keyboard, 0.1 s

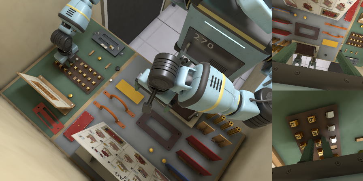R -252 1084 567, 0 100 -1, 64 1 77, 22. L 115 716 253, 0 100 0, -78 0 62, 110. Base. Camera 1115, 8 93 36, 100 -9 0

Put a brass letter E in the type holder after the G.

-
